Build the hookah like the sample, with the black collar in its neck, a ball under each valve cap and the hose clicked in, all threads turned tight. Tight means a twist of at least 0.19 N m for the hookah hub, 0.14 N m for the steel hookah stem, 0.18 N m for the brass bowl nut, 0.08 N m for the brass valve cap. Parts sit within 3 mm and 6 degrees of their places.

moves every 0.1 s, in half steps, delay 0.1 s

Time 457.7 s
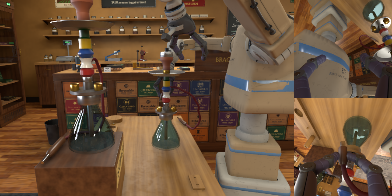C512 R521556517482579441598516492010t500486644i500513646e577492590 L538507434541582540429500571068t500542646i500458646e536462356

R512480440478486477500
R510494460484490485500
R506500482
R503498495497498497500
Rt500532481i500454464
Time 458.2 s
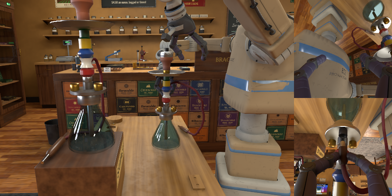C512 R523553505500571430600501500010t500486644i500513646e571494585 L538507434541582540429500571068t500542646i500458646e536462356

hold
hold
hold
R501500502
hold
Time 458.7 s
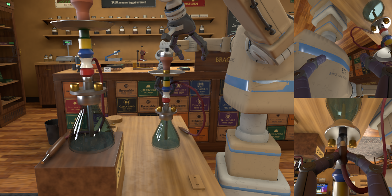C512 R523553505500571429600500500010t500486644i500513646e571494585 L538507434541582540429500571068t500542646i500458646e536462356

hold
hold
R500500500503500497500
R500502500505500493500
R500502500
R503502500503500497500
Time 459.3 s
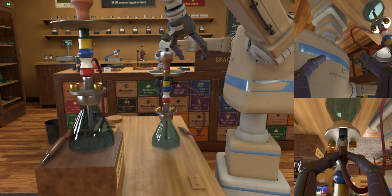C512 R523554505502572431600497500010t500486644i500513646e569493583 L538507434541582540429500571068t500542646i500458646e536462356

R503506500
R503512500
R501514502
R501512502
R503510500
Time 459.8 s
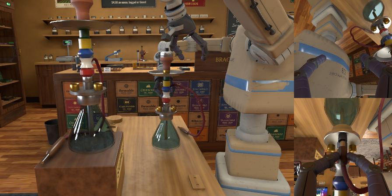C512 R523557506503573432600497500010t500486644i500513646e569494583 L538507434541582540429500571068t500542646i500458646e536462356

R504508499
R503506500
hold
hold
R503512500
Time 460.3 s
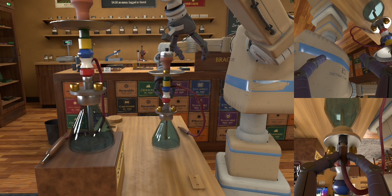C512 R523558505503573431600497500010t500487644i500514646e569495583 L538507434541582540429500571068t500542646i500458646e536462356

R503520500
R501522502
R503526503
hold
hold
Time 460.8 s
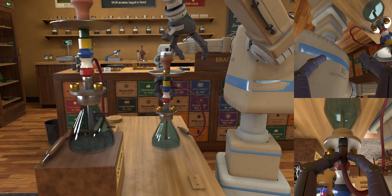C512 R523561505503572431600497501010t500487644i500514645e568497583 L539506434541582540429500571068t500542646i500458646e536462356

R503516500
hold
hold
hold
R504510502t500525487i500462477
